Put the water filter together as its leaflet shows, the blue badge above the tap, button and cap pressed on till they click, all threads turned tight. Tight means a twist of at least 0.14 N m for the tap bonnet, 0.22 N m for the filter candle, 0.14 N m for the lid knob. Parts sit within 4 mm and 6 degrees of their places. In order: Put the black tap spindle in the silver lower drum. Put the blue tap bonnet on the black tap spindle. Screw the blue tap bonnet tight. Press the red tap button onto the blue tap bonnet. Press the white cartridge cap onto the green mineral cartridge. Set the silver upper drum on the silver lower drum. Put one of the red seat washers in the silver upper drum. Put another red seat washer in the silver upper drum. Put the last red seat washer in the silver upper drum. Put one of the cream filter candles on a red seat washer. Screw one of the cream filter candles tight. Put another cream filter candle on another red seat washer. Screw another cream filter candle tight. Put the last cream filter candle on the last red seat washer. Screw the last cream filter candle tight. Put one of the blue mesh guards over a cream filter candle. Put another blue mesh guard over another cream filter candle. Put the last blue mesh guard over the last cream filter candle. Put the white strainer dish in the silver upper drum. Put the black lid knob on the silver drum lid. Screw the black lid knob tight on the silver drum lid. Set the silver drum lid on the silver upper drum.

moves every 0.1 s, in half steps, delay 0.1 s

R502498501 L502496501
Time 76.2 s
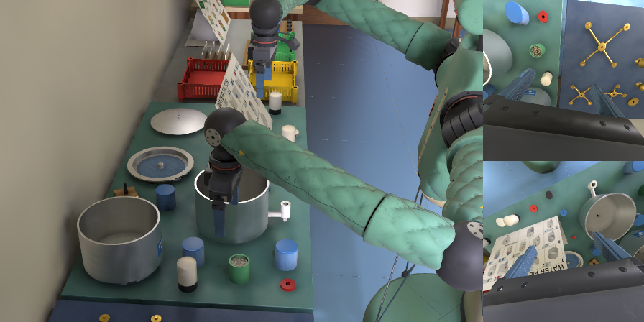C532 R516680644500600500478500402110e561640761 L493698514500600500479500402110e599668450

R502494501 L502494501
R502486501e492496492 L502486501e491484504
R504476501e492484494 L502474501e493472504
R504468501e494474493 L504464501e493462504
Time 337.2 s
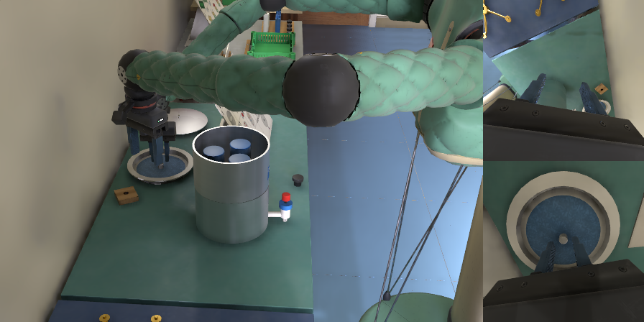C532 R434757672500600500600500501033e528635730 L446683551500600500422500563066e535598464

hold
hold
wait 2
R502500501
R502506501
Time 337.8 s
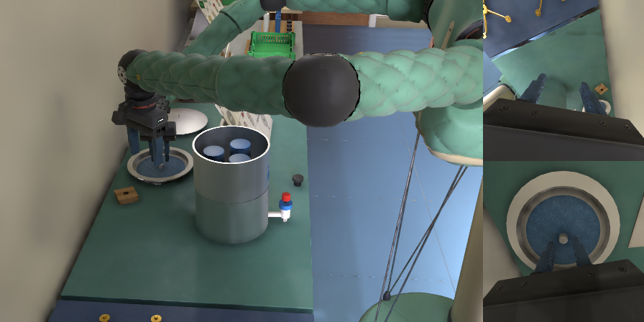C532 R434757672500600500600500502033e528635730 L446683551500600500422500563066e535598464

R502510501
R501508502
R501508502
R502508501
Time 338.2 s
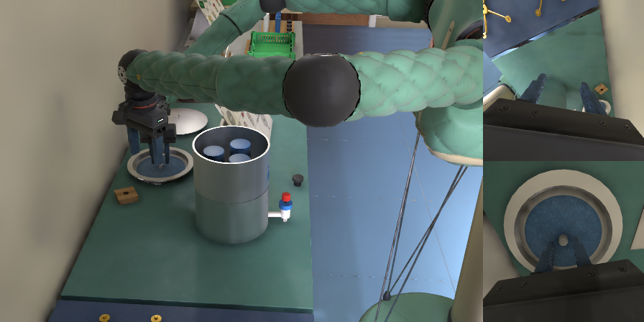C532 R434759672500600500600500502033e527636729 L446683551500600500422500563066e535598464

R504510501
R502510501
R502508501
R502506501
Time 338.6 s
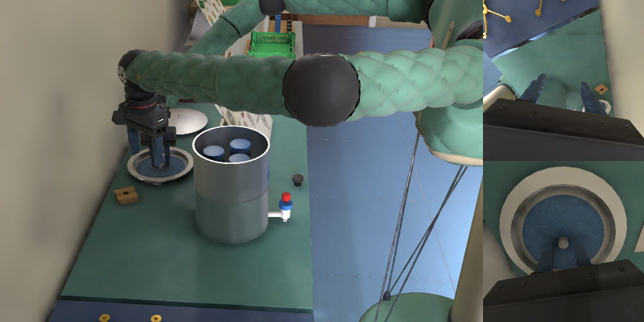C532 R434762672500600500600500502033e527638728 L446683551500600500422500563066e535598464

R502504501
hold
hold
R502496501500500500466
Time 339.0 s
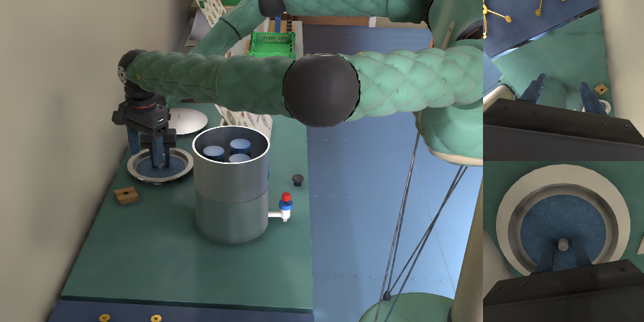C532 R434764672500600500600500502033e527639728 L446683551500600500422500563066e535598464

hold
hold
hold
hold
hold
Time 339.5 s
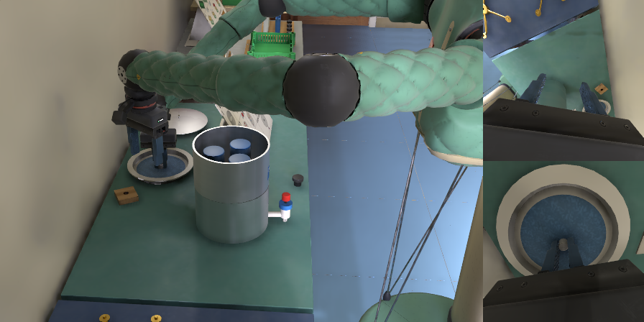C532 R434764672500600500600500502016e527639728 L446683551500600500422500563066e535598464

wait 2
R503462497
R505422490
R509392474
R518382455500498500500e491444490
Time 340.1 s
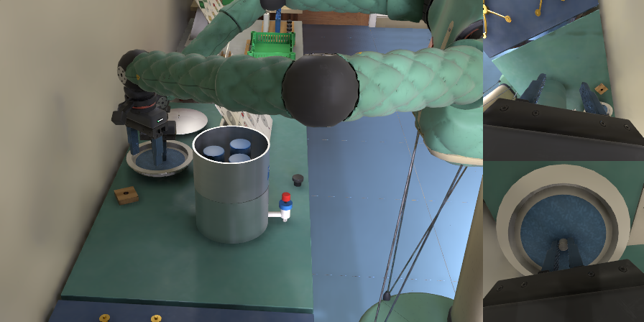C532 R435754671500600500600500501016e528634730 L446683551500600500422500563066e535598464

R520376442e491438484
R523382439499498498500e493448483
R525384438499496498500e492450480
R528384439e494450481
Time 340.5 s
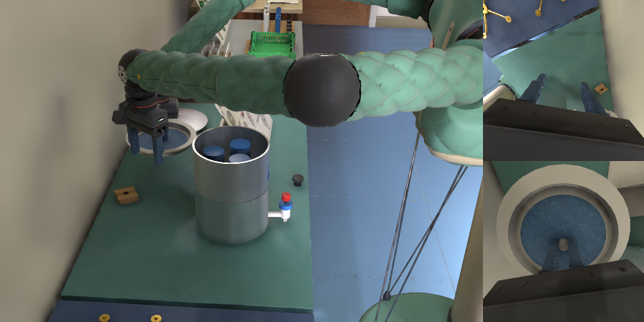C532 R438731660500600500600500503016e528618731 L446682551500600500422500563066e535598464

R528378439500494500500e496446480
R530384441500492500500e495452476
R535386429498492501500e493452471
R543398420499492498500
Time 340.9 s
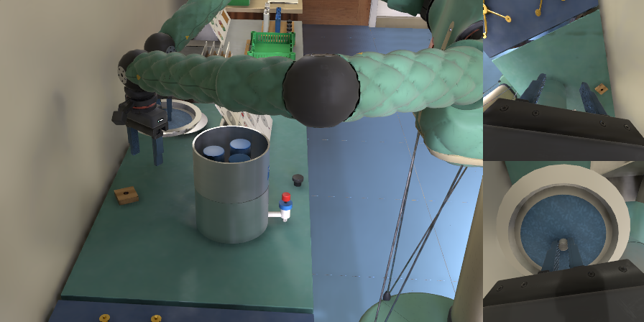C532 R445704645499600500600501508016e529603730 L446683551500600500422500563066e535598464

R552426409499490498500
R561450398500490500500
R570474393500490500500
R574488392500492500500
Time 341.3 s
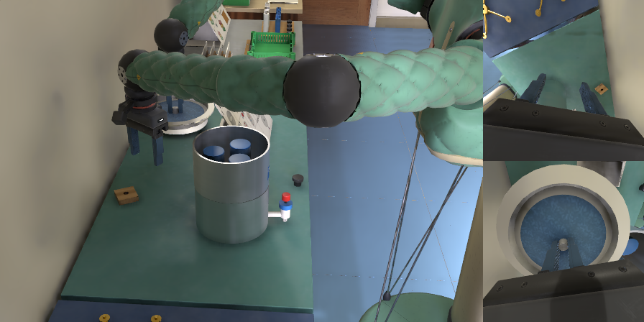C532 R455691627500600500599500514016e528593723 L446683551500600500422500563066e535598464

R570504399498494499500e471506431
R567514404
R553518426500498500500
R538514447
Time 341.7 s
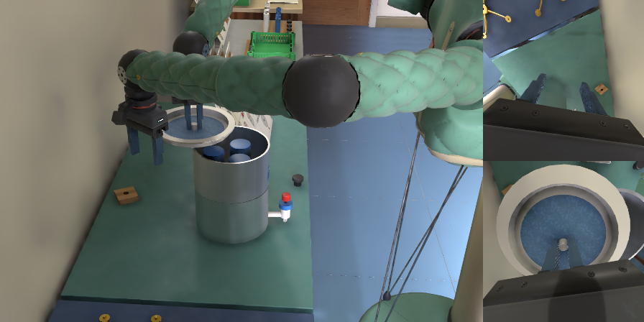C532 R469691605500600500598500518016e524591711 L446683551500600500422500563066e535598464

R519508473
hold
R503496503
hold
